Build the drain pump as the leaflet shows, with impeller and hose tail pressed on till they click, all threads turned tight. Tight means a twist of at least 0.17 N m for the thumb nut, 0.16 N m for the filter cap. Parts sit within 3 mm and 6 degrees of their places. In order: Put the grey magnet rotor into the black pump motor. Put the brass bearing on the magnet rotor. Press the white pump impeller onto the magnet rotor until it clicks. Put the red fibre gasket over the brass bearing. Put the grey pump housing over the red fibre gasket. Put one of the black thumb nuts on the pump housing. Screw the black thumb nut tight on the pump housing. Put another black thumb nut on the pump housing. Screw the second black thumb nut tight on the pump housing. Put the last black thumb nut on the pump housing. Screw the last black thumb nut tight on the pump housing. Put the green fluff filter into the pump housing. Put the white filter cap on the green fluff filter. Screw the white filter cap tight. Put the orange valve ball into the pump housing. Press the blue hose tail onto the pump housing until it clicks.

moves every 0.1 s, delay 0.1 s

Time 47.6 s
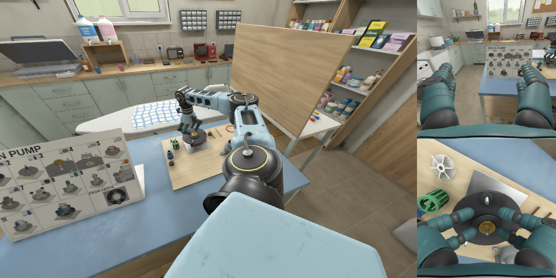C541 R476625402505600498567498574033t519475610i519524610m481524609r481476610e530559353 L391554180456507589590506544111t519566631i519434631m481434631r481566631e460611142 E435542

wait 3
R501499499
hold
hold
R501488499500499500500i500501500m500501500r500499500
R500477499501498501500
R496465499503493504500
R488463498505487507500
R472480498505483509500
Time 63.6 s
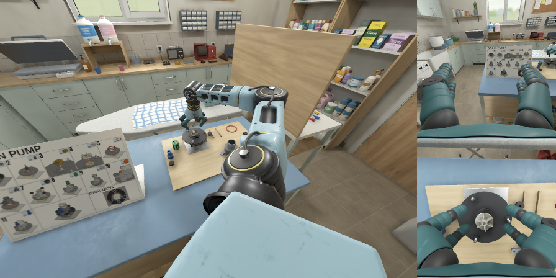C541 R481612405491597524593500536059t519462621i519538620m481538620r481462620e549552348 L391554180456507589590506544111t519566631i519434631m481434631r481566631e460611142 E435542

R562512532502515501500
R567518534503515500500
R568520534503515500500
R568519533503515499500
R568519533503515499500
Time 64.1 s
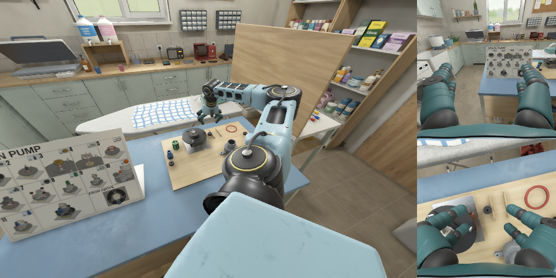C541 R504615417495596528599501516061t519462621i519539621m481539621r481461621e556550344 L391554180456507589590506544111t519566631i519434631m481434631r481566631e459611142 E435542

R567519534503515499500
R565518532503514500500
R559518530503513500500
R545519522503510499500
R528520514503508499500
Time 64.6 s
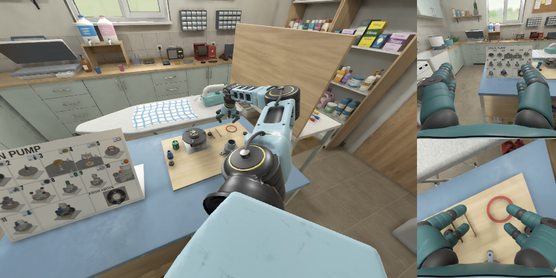C541 R531623431501595531600501495061t519462621i519539621m481539621r481461621e555550344 L391554180456507589590506544111t519566631i519434631m481434631r481566631e459611142 E435542

R514515506
R505508502
hold
hold
hold
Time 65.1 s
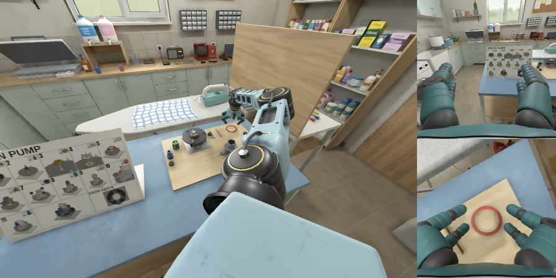C541 R539629435504594533599500488061t519462621i519539621m481539621r481461621e552552346 L391554180456507589590506544111t519566631i519434631m481434631r481566631e459611142 E435542

hold
hold
R499500499
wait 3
R501510498499500500500
R501521498
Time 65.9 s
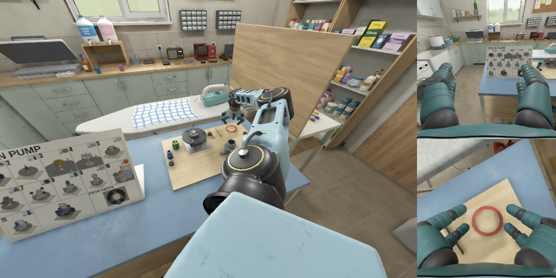C541 R538629435504594533599500488061t519462621i519539621m481539621r481461621e552553346 L391554180456507589590506544111t519566631i519434631m481434631r481566631e459611142 E435542

R500525498
R500522499
R500513499
R501506498
hold
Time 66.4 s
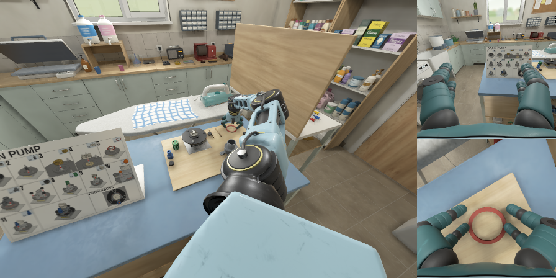C541 R538637435504595532599500488061t519462621i519539621m481538621r481461621e549555347 L391554180456507589590506544111t519566631i519434631m481434631r481566631e459611142 E435542

R500502499
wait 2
Rt500506494i500493494m500494495r500507495
Rt500508499i500488498m500488498r500512498
Rt500518495i500473491m500473491r500527491
Rt500523489i500466481m500463480r500536480
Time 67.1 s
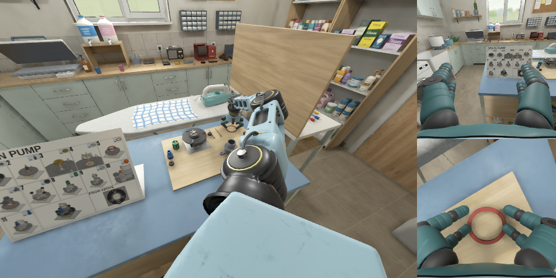C541 R538637435504595532599500488047t519468618i519531618m481536618r481465618e548555348 L391554180456507589590506544111t519566631i519434631m481434631r481566631e459611142 E435542

Rt500517490i500475485m500466482r500533482
Rt500489500i500517502m500496496r500503496
Rt500482506
Ri500525509m500495495r500504495
Rm500494496r500505496
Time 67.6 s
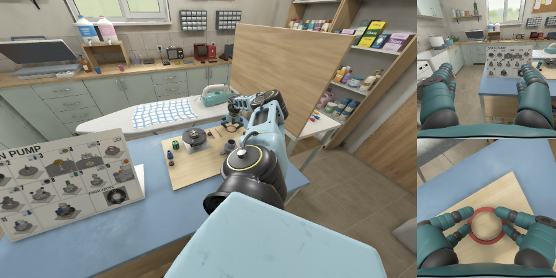C541 R538637435504595532599500488037t519471615i519524614m481535618r481465618e548555348 L391554180456507589590506544111t519566631i519434631m481434631r481566631e459611142 E435542

Rm500494495r500506495
Rm500493495
Rm500493494r500507494
Rm500492494
Rm500491493r500508494
Rr500508493
Rm500490492r500509493
Rr500509492
R500493500500499500500m500489491r500510492
R500481500500497500500m500489490r500510491
R492469495500492500500m500488490r500511491
R477462486500485500500m500488489r500512490e524486487
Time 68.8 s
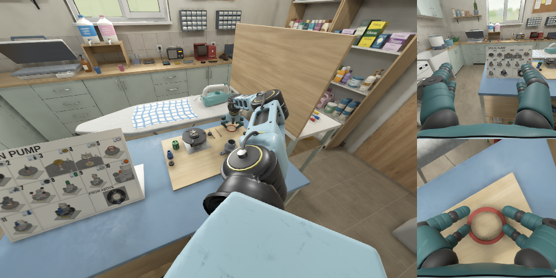C541 R538636435504595532599500489047t519468616i519532615m481535617r481465617e549555347 L391554180456507589590506544111t519566631i519434631m481434631r481566631e459611142 E435542

R461463476500479500500m500487489e525488486
R447467469500475500500m500487488r500513489
R439471465500474500500m500486488
R435474463500473501500r500514488
R434475463499473501500
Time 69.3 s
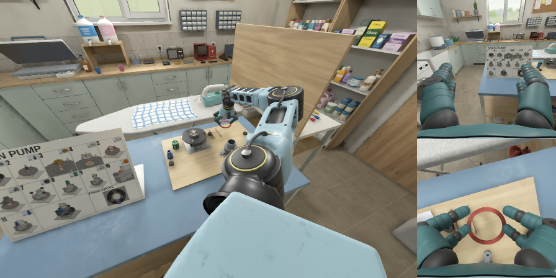C541 R523622426495595532599499517047t519468616i519532615m481535617r481465617e558550343 L390554180456507589590506544111t519566631i519434631m481434631r481566631e459611142 E435542

R433475462499473501500
R433475462499473500500
R433475462499473500500
R435477463499473500500
R438480465499474501500
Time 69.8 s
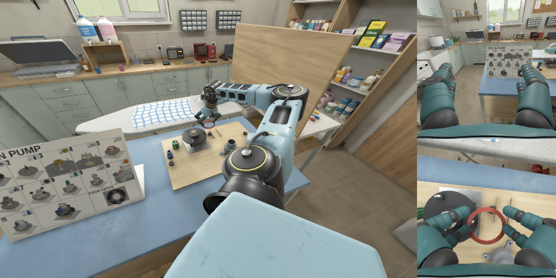C541 R495612411484595528585499552047t519468616i519532615m481535617r481465617e558548343 L391554180456507589590506544111t519566631i519434631m481434631r481566631e459611142 E435542

R450491472499477501500
R469507482499482501500
R486516491500488501500
R496514496
R500507498
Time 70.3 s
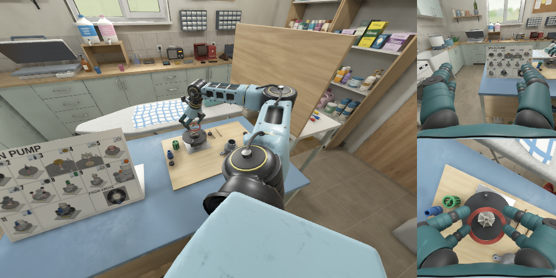C541 R477610401477595521566500575047t519468616i519532615m481535617r481465617e552550346 L391554180456507589590506544111t519566631i519434631m481434631r481566631e460611142 E435542

hold
Rm500485488
Rr500515488
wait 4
R502498500
hold
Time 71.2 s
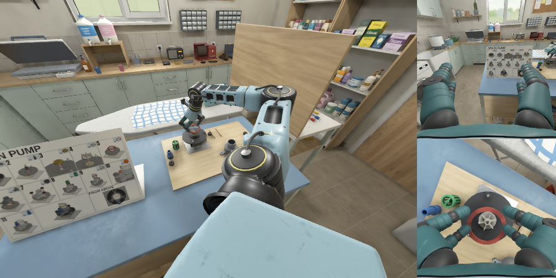C541 R477612401476595521565500576047t519468616i519532615m481535617r481465617e552550346 L391554180456507589590506544111t519566631i519434631m481434631r481566631e459611142 E435542

hold
R501499499
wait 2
R501508499499500499500
R501516499
R500523499498500498500
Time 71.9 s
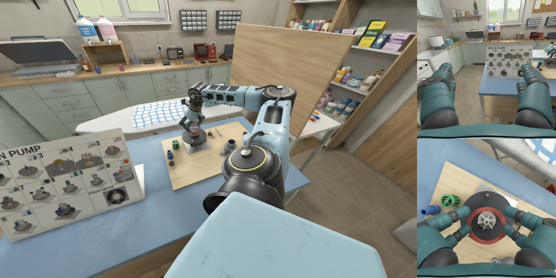C541 R477613401476595520565500576047t519468616i519532615m481535617r481465617e552551346 L391554180456507589590506544111t519566631i519434631m481434631r481566631e459611142 E435542

R500524500m500484488
R501520500r500516488
R501515499
R501511499
R501509499500500500500
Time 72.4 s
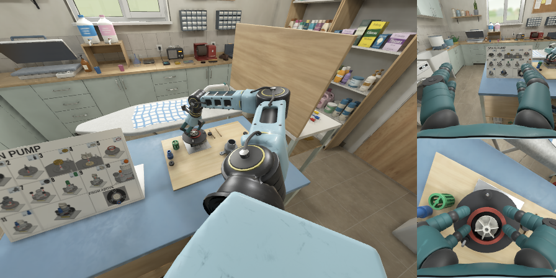C541 R477621401478596519565500576047t519468616i519532615m481535617r481465617e550552347 L391554180456507589590506544111t519566631i519434631m481434631r481566631e459611142 E435542

R501506499
hold
hold
hold
Rt500492508i500508508m500490500r500510500
Rm500491501r500509501
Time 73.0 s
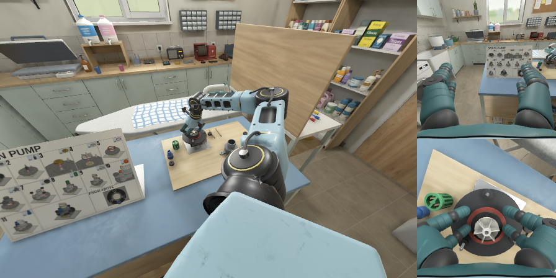C541 R477624401478596519565500576048t519468616i519532615m481535617r481465617e549552347 L391554180456507589590506544111t519566631i519434631m481434631r481566631e459611142 E435542

Ri500507507m500491503r500508503
Rm500492503r500508503
Rm500493503r500506503
Rm500494503r500505503
R500503500m500495503r500504503
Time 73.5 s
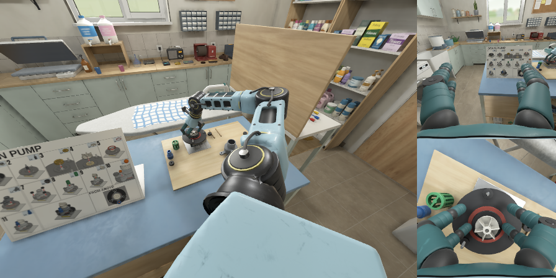C541 R477623402478596519565500576064t519460624i519540624m481535622r481466622e549552348 L391554180456507589590506544111t519566631i519434631m481434631r481566631e459611143 E435542

R500502500m500496502r500503502
R500501501m500497502r500501502
R500501501m500498501r500500501
R500500501m500499501r500499501
R500499500m500500501r500498501
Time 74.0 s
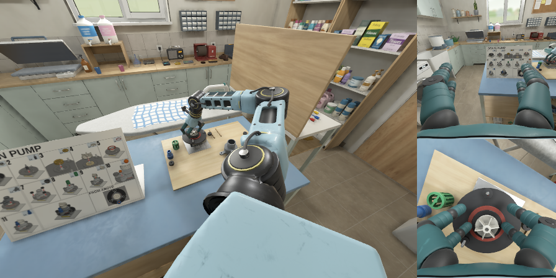C541 R477622402478596518565500576064t519460624i519540624m481535624r481465624e549552348 L391554180456507589590506544111t519566631i519434631m481434631r481566631e459611142 E435542

R500499500m500501501r500497501
R500499500m500503500r500496500
Rm500504500r500496500
Rm500505500r500496500
Rr500497499
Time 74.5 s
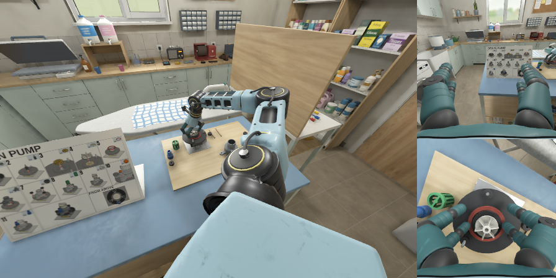C541 R477622401478596519565500576064t519460624i519540624m481536625r481462625e550552347 L391554180456507589590506544111t519566631i519434631m481434631r481566631e459611142 E435542

Rm500504499
R500497499
R501487499m500501499
R501476499
R501469499
R500469499
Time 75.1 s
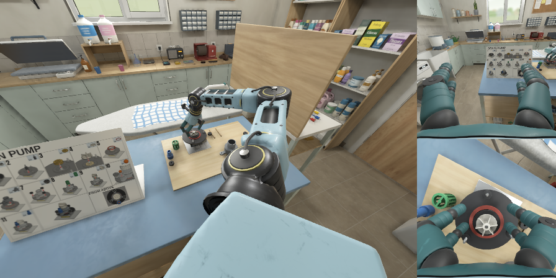C541 R477618401478596519565500576064t519460624i519540624m481540624r481460624e550552347 L391554180456507589590506544111t519566631i519434631m481434631r481566631e459611142 E435542

R500478499
R501488499
R501495499
hold
hold
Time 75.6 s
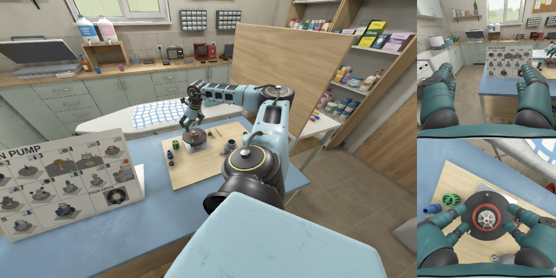C541 R477611401478596519565500576064t519460624i519540624m481540624r481460624e551551346 L391554180456507589590506544111t519566631i519434631m481434631r481566631e459611142 E435542

hold
Rt500499501i500501501m500501501r500499501
Rt500492505i500508505m500508505r500493505
Rt500485507i500517507m500517507r500483507
Rt500479506i500521506m500521506r500478506
Rt500482503i500519503m500519503r500481503
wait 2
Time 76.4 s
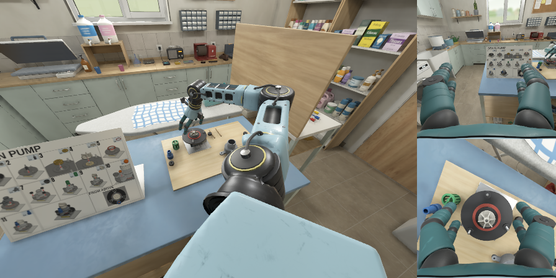C541 R477611401478596519565500576106t519439631i519561631m481561631r481439631e551551346 L391554180456507589590506544111t519566631i519434631m481434631r481566631e459611142 E435542

hold
hold
R501487499t500512500i500487500m500487500r500513500
R504478498500501500500e505502499
R518478493500503500500t500511499i500488500m500488500r500512500
R536487486500505500500t500510500i500489500m500489500r500511500
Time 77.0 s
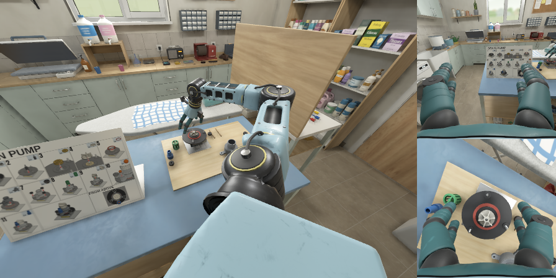C541 R477608401478596519565500576098t519443632i519558631m481558631r481443632e552551346 L391554180456507589590506544111t519566631i519434631m481434631r481566631e459611142 E435542

R554498480499507500500t500511500i500488500m500488500r500511500
R564504476499508499500t500512500i500488500m500488500r500511500
R568508474499509499500t500511500i500488500m500489500r500511500e546484458
R569509474499509499500t500503500i500495500m500495500r500505500e544488454
R569510474499509499500t500516498i500474496m500474496r500526496
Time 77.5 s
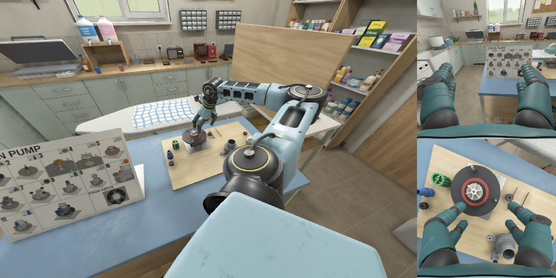C541 R497606394480596521572500570066t519459631i519542631m481542631r481458631e567546335 L391554180456507589590506544111t519566631i519434631m481434631r481566631e459611142 E435542

R569510474498509499500t500504500i500496500m500496500r500505500
R566510475498508499500t500513498i500482497m500482497r500518497
R559510477499508500500t500496501i500508501m500508501r500493501e523494455
R544513483499506500500e515498468
R527516490499505499500e508502483
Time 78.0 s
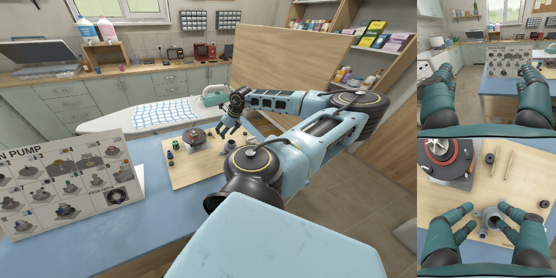C541 R524611385483596522580500560038t519471630i519526630m481526630r481474630e581542315 L390554180456507589590506544111t519566631i519434631m481434631r481566631e459612142 E435542

R513514495t500497500m500505500e503502494
Re501500498
hold
R500500500500500500500
R500499500
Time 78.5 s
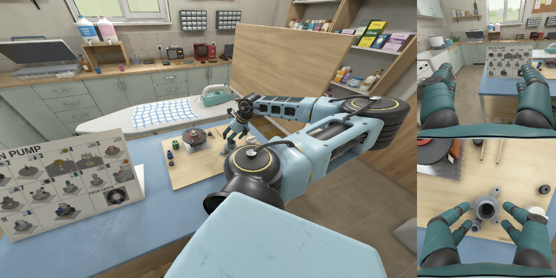C541 R531615382485596522582500557054t519465631i519535631m481536631r481465631e583542310 L390554180456507589590506544111t519566631i519434631m481434631r481566631e459611142 E435542

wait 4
R499500500
hold
hold
hold
R500509499t500505500i500495500m500495500r500505500
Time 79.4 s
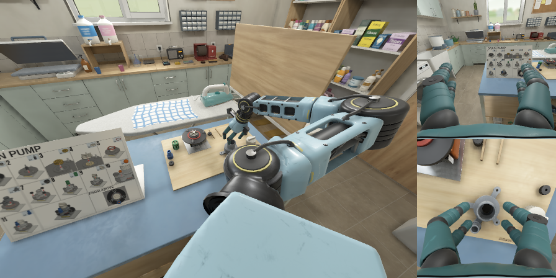C541 R531615382484596522582500557055t519464631i519535631m481536631r481465631e583542311 L390554180456507589590506544111t519566631i519434631m481434631r481566631e459611142 E435542

R499517499
R499523499t500505500i500495500m500495500
R499524499t500504499i500494499m500495499r500506499
R500520499t500511497i500483496m500483496r500517496
R500515500t500501500i500499500m500499500r500501500
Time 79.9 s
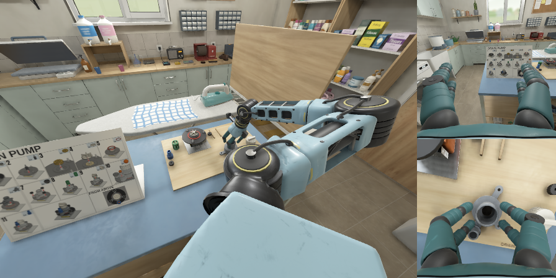C541 R530623382484596522582500557042t519471631i519529631m481530631r481471631e583543313 L390554180456507589590506544111t519566631i519434631m481434631r481566631e459611142 E435542

R501509500t500498501r500497501
Ri500508502m500507502r500492502
hold
Ri500502500r500498500
hold
hold
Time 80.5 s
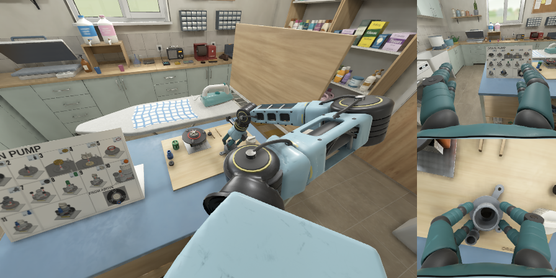C541 R531626382484596522582500557043t519471631i519530631m481530631r481470631e582543314 L390554180456507589590506544111t519566631i519434631m481434631r481566631e459611142 E435542

Rt500505500i500489500m500489500r500510500
Rr500511500
Rt500505500i500495500m500495500r500505500
Rt500505500i500496500m500499500
Rt500505500i500500499
Rt500508498i500486496m500486496r500515496
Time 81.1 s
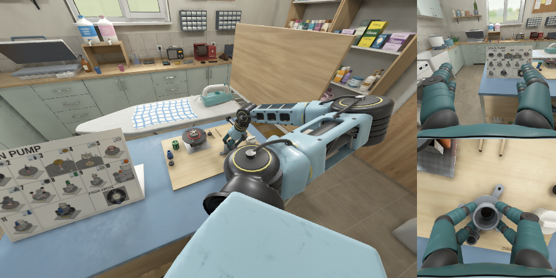C541 R531626382484596522582500557029t519477631i519522631m481523631r481476632e582543314 L390554180456507589590506544111t519566631i519434631m481434631r481566631e459611142 E435542

Rt500516493i500472488m500471488r500530488
Rt500522489i500463480m500462480r500538480
Rt500516493i500473487m500472487r500529487
Rt499513495i500477490m500477489r500525489
Rt499512496i500479491m500478490r500523490
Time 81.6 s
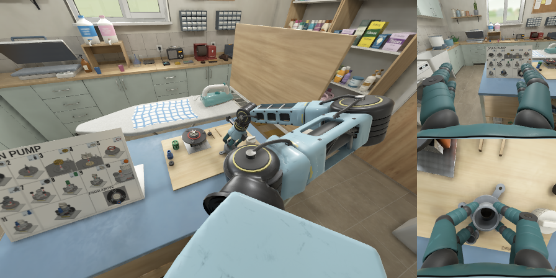C541 R531626382485596522582500557022t519480630i519519630m481519631r481480631e582543314 L390554180456507589590506544111t519566631i519434631m481434631r481566631e459611142 E435542

Rt499511496m500478491
Rt499512496r500524490
hold
R499498499
R499488499500502500500e502501496
R498476500500505500500
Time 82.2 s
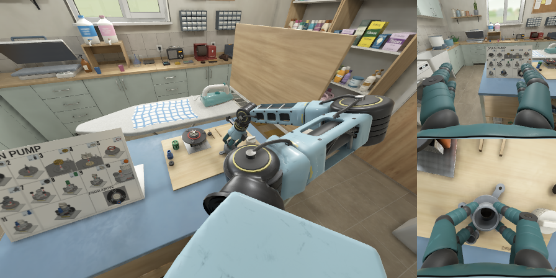C541 R531626382485596522582500557022t519480630i519519630m481519631r481479631e582543314 L390554180456507589590506544111t519566631i519434631m481434631r481566631e459611142 E435542

R489466503500513500500
R477461507500522500500
R460462511500529500500t499515494i500476489m500474488r500527487
R448465516500532500500t499517493i500473487m500472486r500530485e476499541
R440468518500533500500t499519492i500470485m500469484r500533483e467504550
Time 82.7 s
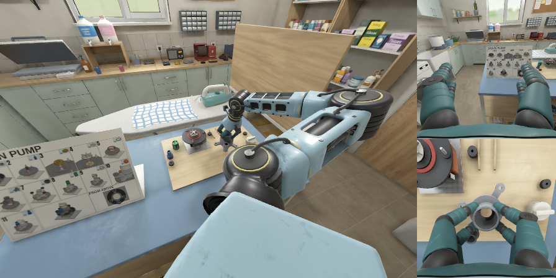C541 R522612385491596525594500534022t519480630i519519630m481519631r481480631e580541317 L390554180456507589590506544111t519566631i519434631m481434631r481566631e459612142 E435542

R437469520501534500500i500469484m500468483e461510553
R436469519501535500500r500534483e453515554
R437468519501535500500
R437468519501535500500
R439471518501534501500
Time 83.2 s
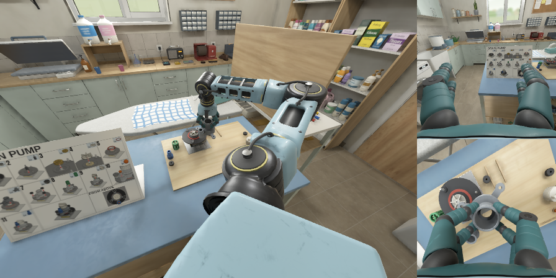C541 R498599393504596526599500487021t519481629i519518630m481519631r481480631e564545338 L391554180456507589590506544111t519566631i519434631m481434631r481566631e459611142 E435542

R449485514501533501500
R462502509501530500500
R479517504501524500500
R491524501501517500500
R499519500
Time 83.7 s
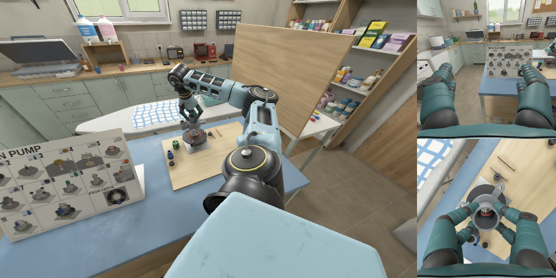C541 R481597398514596522585500447021t519481629i519518630m481519631r481480631e541554350 L391554180456507589590506544111t519566631i519434631m481434631r481566631e460611142 E435542

hold
R501503499500501500500
hold
R500499499
hold
